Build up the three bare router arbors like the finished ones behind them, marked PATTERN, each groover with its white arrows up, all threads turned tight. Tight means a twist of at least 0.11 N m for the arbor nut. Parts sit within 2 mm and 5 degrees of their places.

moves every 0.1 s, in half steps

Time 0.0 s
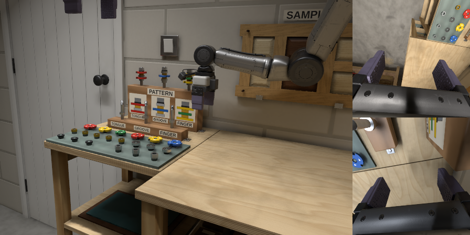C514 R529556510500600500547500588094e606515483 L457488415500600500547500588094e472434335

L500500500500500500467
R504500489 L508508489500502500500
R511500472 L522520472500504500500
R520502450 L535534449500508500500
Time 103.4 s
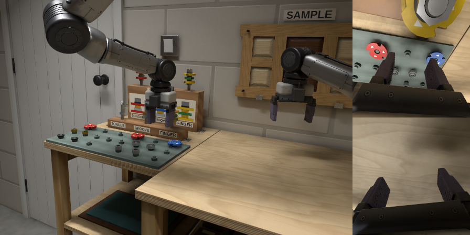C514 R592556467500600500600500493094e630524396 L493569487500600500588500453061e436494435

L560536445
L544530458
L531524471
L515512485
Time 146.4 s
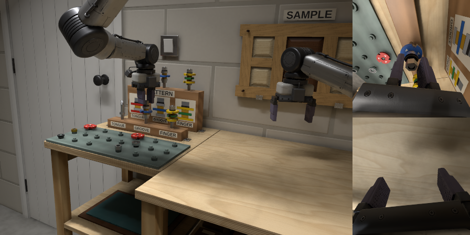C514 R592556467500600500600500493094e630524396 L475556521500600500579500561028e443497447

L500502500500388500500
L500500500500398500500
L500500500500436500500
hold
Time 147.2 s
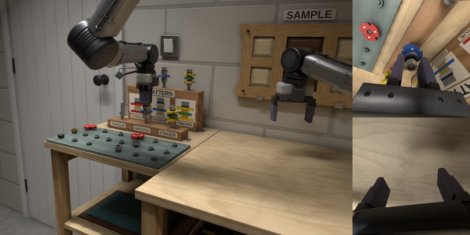C514 R592556467500600500600500493094e630524396 L475556521500600500510500600028e449503444

hold
hold
hold
L500500500500508500500
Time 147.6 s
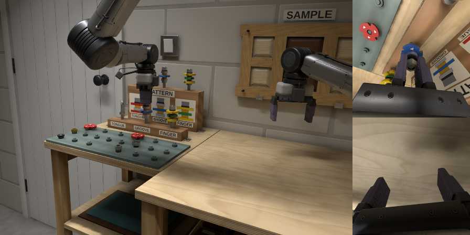C514 R592556467500600500600500493094e630524396 L475556521500600500510500600019e449503444

L500500500502546500500e478480509
L500500500502588500500
L500500500500608500500
L500500500500612500500
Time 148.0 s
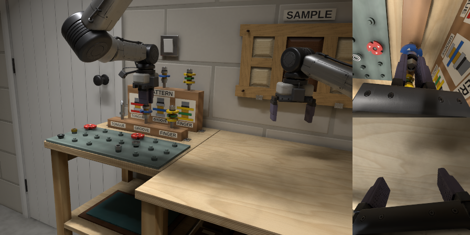C514 R592556467500600500600500493094e630524396 L475556522500600500560500580018e444498447

L500500500500612500500
L500500500500612500500
L500500500500612500500
L500500498500610500500
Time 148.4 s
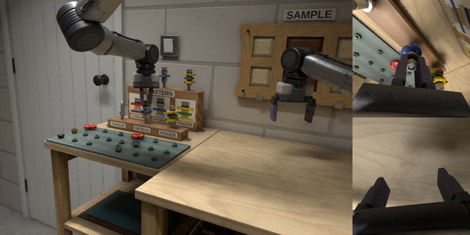C514 R592556467500600500600500493094e630524396 L475556522500600500598500518018e439491451

L500500498500610500500
L500500500500610500500
L500500500500612500500
L500500500500612500500
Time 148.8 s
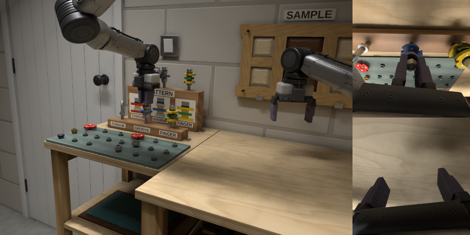C514 R592556467500600500600500493094e630524396 L475556522500600500573500431018e436486454

L500500500500610500500
L500500500500610500500
L500500500500612500500
L500500500500612500500
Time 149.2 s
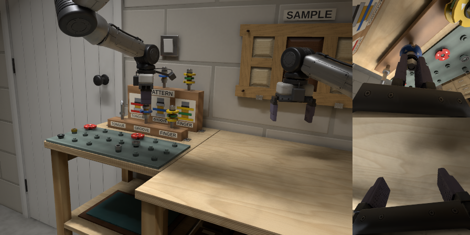C514 R592556467500600500600500493094e630524396 L475556521500600500509500400018e434482457

L500500500500612500500
L500500500500612500500
L500500500500612500500
L500500500500604500510
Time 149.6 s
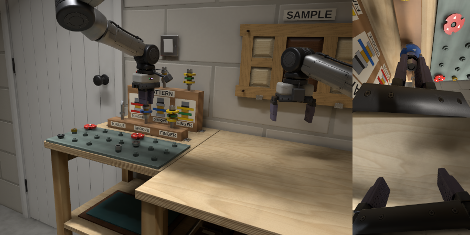C514 R592556467500600500600500493094e630524396 L475557521500600500432500427018e433478459

L500500500500564500500
L500500500500522500500
hold
hold
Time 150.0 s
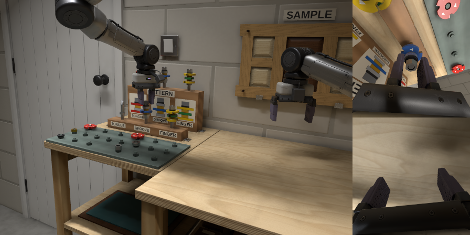C514 R592556467500600500600500493094e630524396 L475557521500600500409500459028e433477460

hold
L500500500500454500500
L500500500500408500500
L500500498500390500500
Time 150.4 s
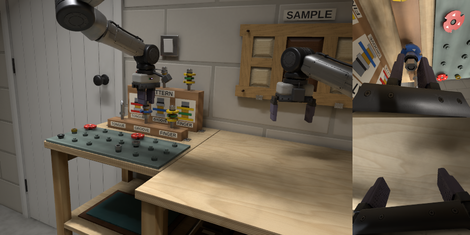C514 R592556467500600500600500493094e630524396 L475556521500600500435500424028e433479459

L500500500500388500500
L500500500500388500500
L500502500500390500500
L500500500500388500500
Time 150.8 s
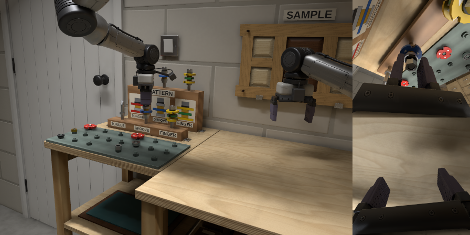C514 R592556467500600500600500493094e630524396 L475557521500600500513500401028e435482456

L500500500500388500500e506514492
L500500500500390500500
L500500500500390500500
L502500500500388500500
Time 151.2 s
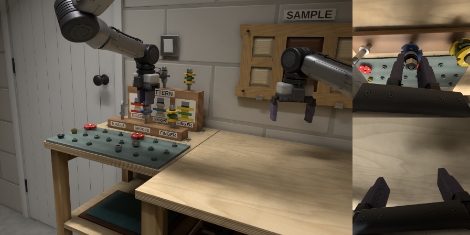C514 R592556467500600500600500493094e630524396 L475556521500600500582500443028e436486454

L500500500500388500500
L500500500500388500500
L500502500500388500500
L500500500500390500500
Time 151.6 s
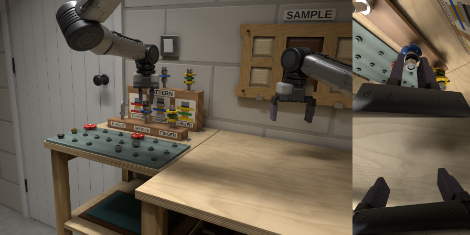C514 R592556467500600500600500493094e630524396 L475557521500600500597500524028e439492450

L500500500500390500500
L500500500500390500500
L500500500500388500500
L500500500500390500500
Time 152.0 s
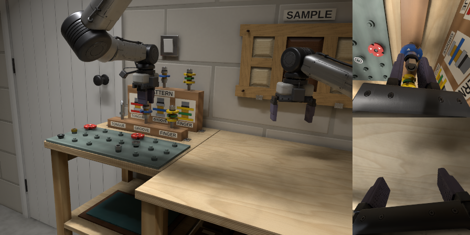C514 R592556467500600500600500493094e630524396 L475556521501600500547500588028e444498447

L500502500500396500500
L500502500500434502500
L500500500500478502500
hold
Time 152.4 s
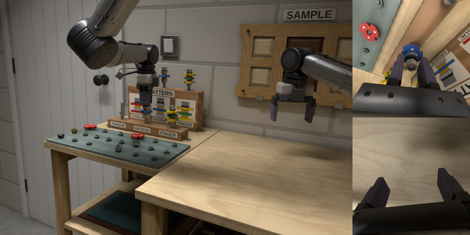C514 R592556467500600500600500493094e630524396 L475557521500600500510500600028e449503444

L500500500500500500482
hold
hold
hold
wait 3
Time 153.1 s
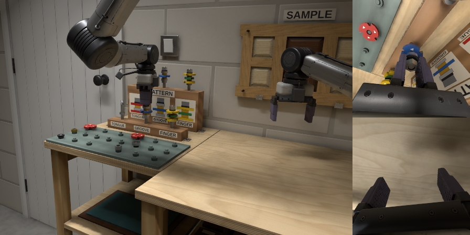C514 R592556467500600500600500493094e630524396 L475557521500600500510500600019e449503444

hold
hold
hold
L500500500500508500500e492492502
L500500500500548500500
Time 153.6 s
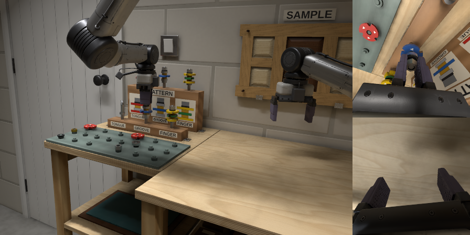C514 R592556467500600500600500493094e630524396 L475557521500600500510500599018e448503445

L500500500500588500500
L500500500500608500500
L500500500500612500500
L500500500500610500500
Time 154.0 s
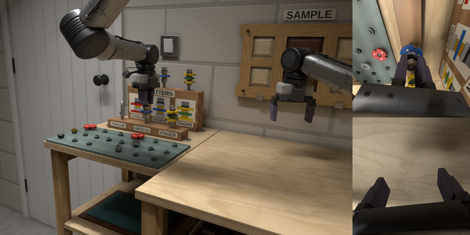C514 R592556467500600500600500493094e630524396 L475557521500600500576500565018e442496448

L500500500500610500500
L500500500500612500500
L500500500500612500500
L500500500500610500500
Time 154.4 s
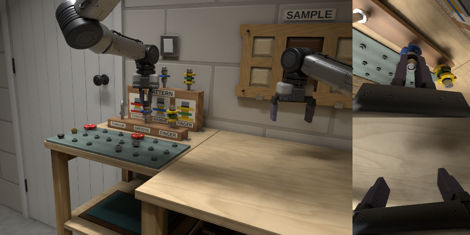C514 R592556467500600500600500493094e630524396 L475557521500600500599500487018e438490451

L500500500500610500500
L500500500500612500500
L500500500500612500500
L500500500500610500500
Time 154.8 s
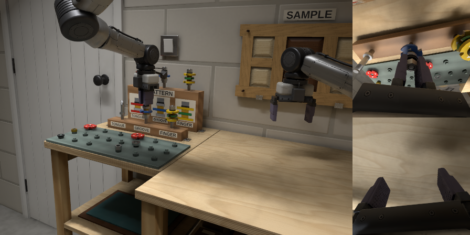C514 R592556467500600500600500493094e630524396 L475557521500600500565500424018e436485455

L500500500500610500500
L500500500500612500500
L500500500500612500500
L500500500500612500500
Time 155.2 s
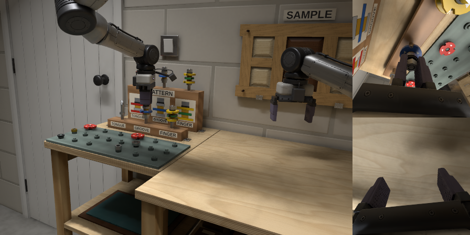C514 R592556467500600500600500493094e630524396 L475557521500600500477500403018e434481457

L500500500500610500500
L500500500500610500500
L500500500500604500510
L500500500500566500500
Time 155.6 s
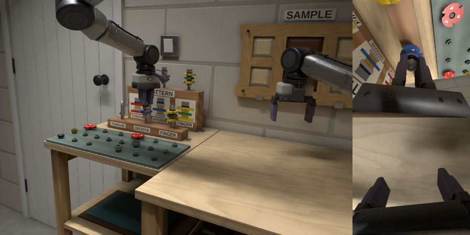C514 R592556467500600500600500493094e630524396 L475557521500600500414500450018e433478460

L500500500500524500500
hold
hold
hold
L500500500500454500500
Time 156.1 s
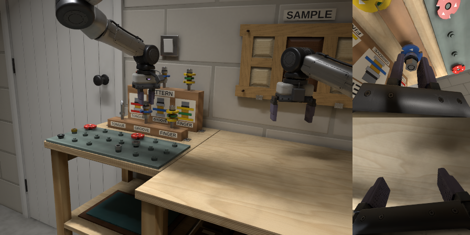C514 R592556467500600500600500493094e630524396 L475557521500600500409500459028e433477460

L500500500500406500500
L500500498500390500500
L500500500500390500500
L500500500500388500500
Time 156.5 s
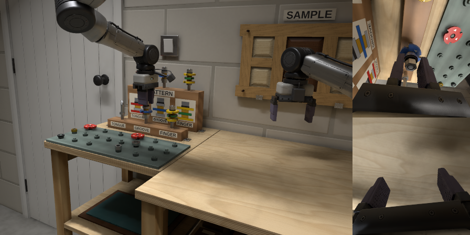C514 R592556467500600500600500493094e630524396 L475557521500600500462500408028e434480458

L500500500500388500500e504512492
L500500500500388500500
L500500500500388500500
L502500500500390500500
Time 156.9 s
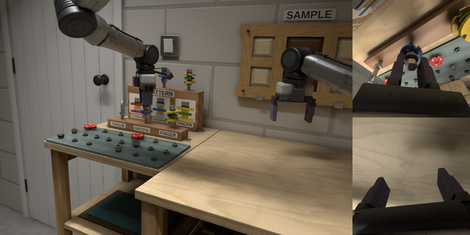C514 R592556467500600500600500493094e630524396 L475557521500600500544500410028e435484455

L500500500500390500500
L500500500500388500500
L500500500500388500500
L500500500500388500500
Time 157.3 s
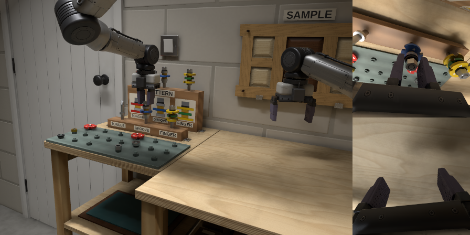C514 R592556467500600500600500493094e630524396 L475557521500600500596500472028e437489452

L500502500500388500500
L500500500498390500500
L502500500500390500500
L500500500500390500500
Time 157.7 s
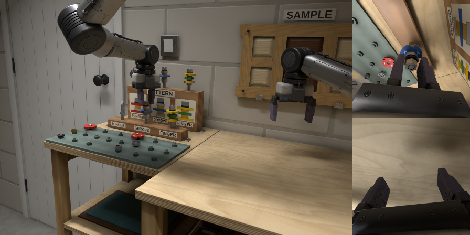C514 R592556467500600500600500493094e630524396 L475557522500600500585500552028e441495449

L500500500500388500500
L500500500500388500500
L500502500500398500500e525528485
L500502500500436500500
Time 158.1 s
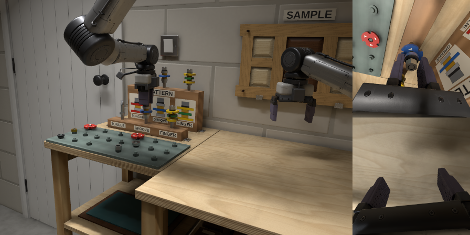C514 R592556467500600500600500493094e630524396 L475557521501600500520500598028e447502445

hold
L500498500500496502500
L500500500500500502483
hold
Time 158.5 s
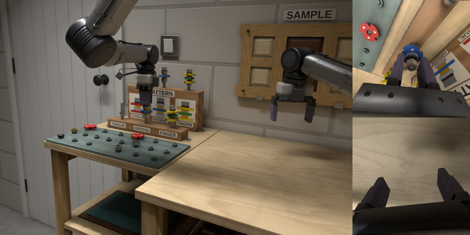C514 R592556467500600500600500493094e630524396 L475557521500600500509500600028e448502445

L500500500
hold
hold
hold
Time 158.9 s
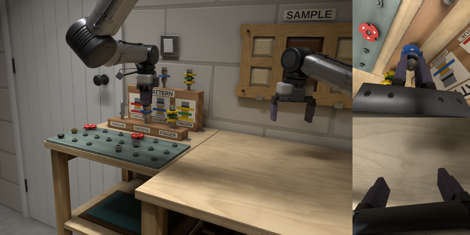C514 R592556467500600500600500493094e630524396 L475557521500600500510500600019e448502445

L500500500500508500500
L500500500500546500500
L500500500500588500490
L500500500500608500500
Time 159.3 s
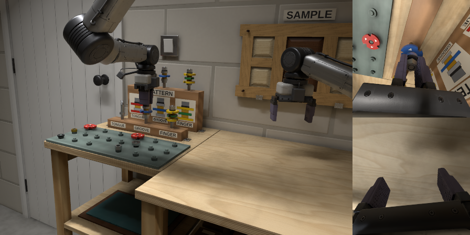C514 R592556467500600500600500493094e630524396 L475557521500600500533500594018e445499446

L500500500500612500500
L500500500500612500500
L500500500498610500500
L500500500498612500500
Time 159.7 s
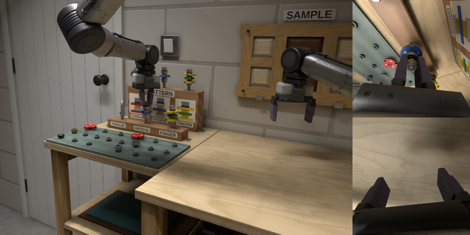C514 R592556467500600500600500493094e630524396 L475557521500600500596500529018e440493450

L500500500500612500500
L500500500500610500500
L500500500500610500500
L500500500500610500500
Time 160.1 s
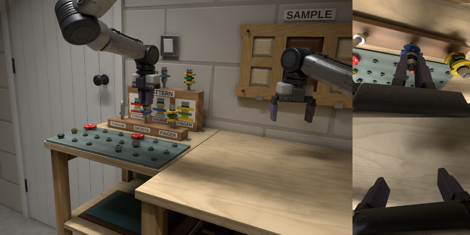C514 R592556467500600500600500493094e630524396 L475557521500600500586500448018e437487453

L500500500500612500500
L500500500500612500500
L500500500500612500500
L500500500500612500500
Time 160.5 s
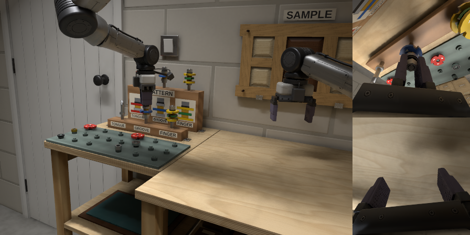C514 R592556467500600500600500493094e630524396 L475557521500600500519500402018e435483456

L500500500500610500500
L500500500500610500500
L500500500500612500500
L500500500500612500500
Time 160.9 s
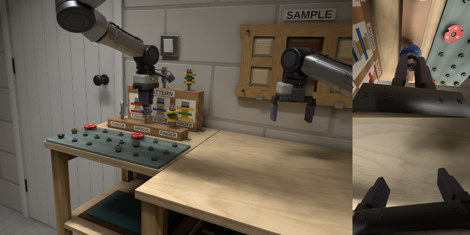C514 R592556467500600500600500493094e630524396 L475557521500600500440500420018e434479459

L500500500500604500510
L500500500500564500500
L500500500500524500500
hold
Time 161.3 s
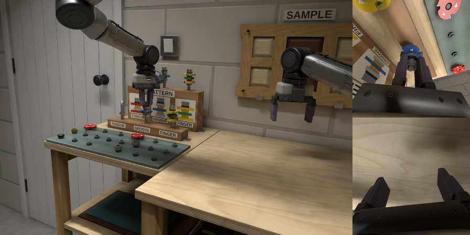C514 R592556467500600500600500493094e630524396 L475557521500600500409500459020e433477460

hold
hold
hold
hold
L500500500500452500500
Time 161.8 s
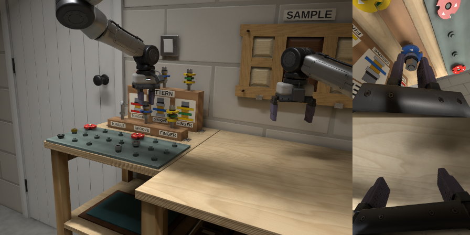C514 R592556467500600500600500493094e630524396 L475557522500600500411500455028e433477460

L500500500500406500500
L500500498500390500500
L500500500500388500500
L500500500500388500500e504512492
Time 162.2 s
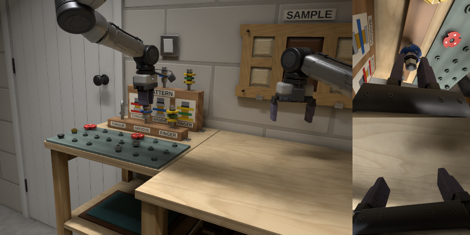C514 R592556467500600500600500493094e630524396 L475557522500600500472500404028e434480458

L500500500500388500500
L500500500500390500500
L502502500500390500500
L500500500500388500500
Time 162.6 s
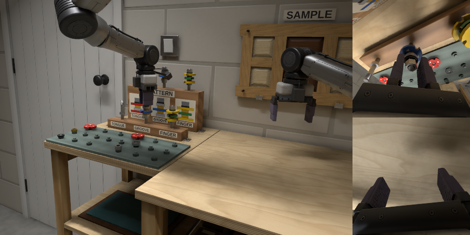C514 R592556467500600500600500493094e630524396 L475557521500600500552500415028e435484455

L500500500500388500500
L500500500500388500500
L500500500498390500500
L500500500498390500500
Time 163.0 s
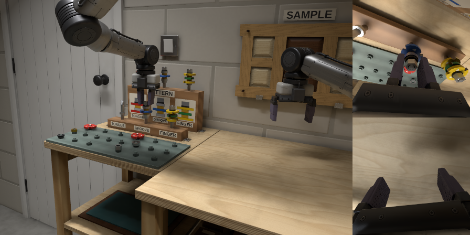C514 R592556467500600500600500493094e630524396 L475557521500600500596500472028e437489452

L500500500500388500500
L500500500500388502500
L500500500500388500500
L502502500500388500500
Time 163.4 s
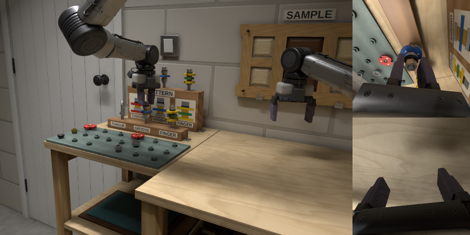C514 R592556467500600500600500493094e630524396 L475557522500600500585500553028e441495449

L500500498500390500500e521526485
L500500500500390500500
L500500500500396502500
L500502500500434502500
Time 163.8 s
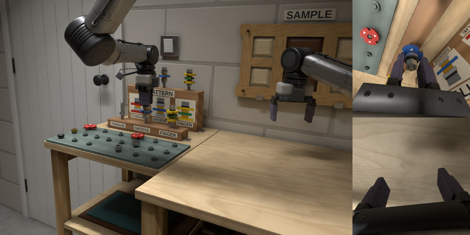C514 R592556467500600500600500493094e630524396 L475557521500600500514500599028e447501445

L500500500
hold
L500500500500500500483
hold
hold
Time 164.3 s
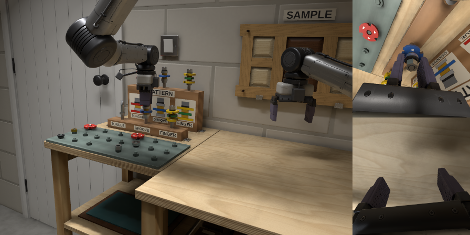C514 R592556467500600500600500493094e630524396 L475557521500600500509500600028e448502445

hold
hold
hold
L500500500500508500500
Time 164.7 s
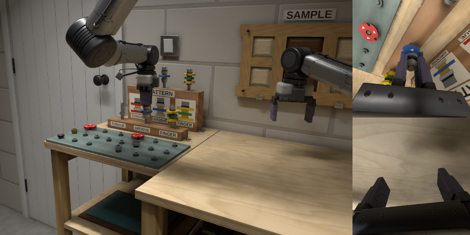C514 R592556467500600500600500493094e630524396 L475557521500600500510500600018e448502445

L500500500500548500500
L500500500500588500500
L500500500500608500500
L500500500500612500500
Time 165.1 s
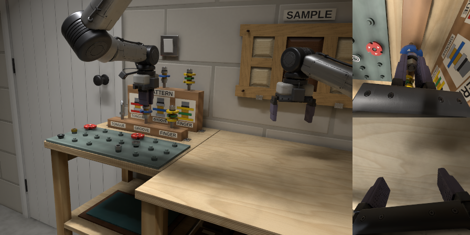C514 R592556467500600500600500493094e630524396 L475557521500600500560500580018e444497447

L500500500500612500500
L500500500500610500500
L500500500500610500500
L500500500500612500500
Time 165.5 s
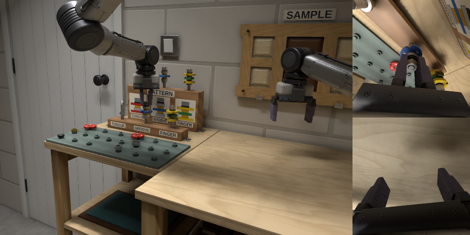C514 R592556467500600500600500493094e630524396 L475557521500600500600500509018e439491451

L500500500500612500500
L500500500500612500500
L500500500500610500500
L500500500500610500500
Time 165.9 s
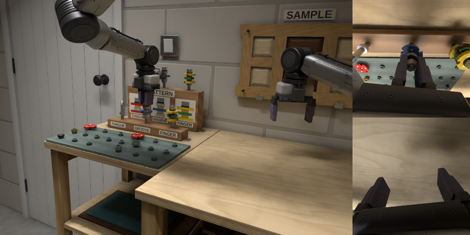C514 R592556467500600500600500493094e630524396 L475557521500600500580500440018e436486454

L500500500500612500500
L500500500500612500500
L500500500500612500500
L500500500500612500500
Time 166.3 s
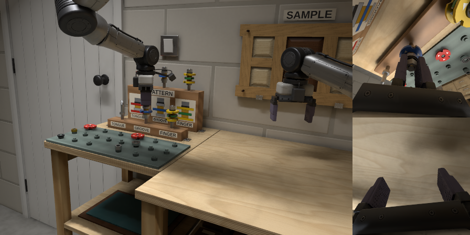C514 R592556467500600500600500493094e630524396 L475557521500600500498500400018e434482457

L500500500500612500500
L500500500500612500500
L500500500500610500500
L500500500500604500500
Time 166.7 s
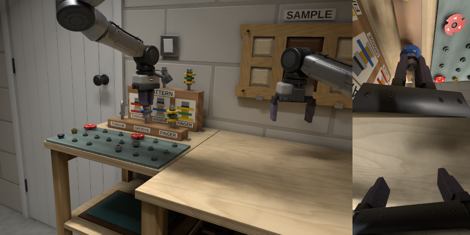C514 R592556467500600500600500493094e630524396 L475557521500600500425500434018e433478459

L500500500500566500500
hold
L500500498500506500500
hold
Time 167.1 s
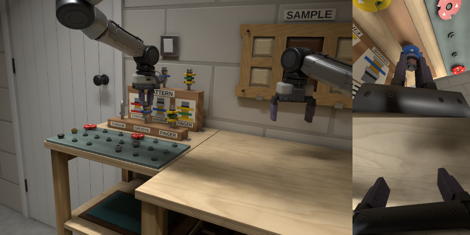C514 R592556467500600500600500493094e630524396 L475557522500600500409500458020e433477460

L500500500500502500512
hold
hold
hold
hold
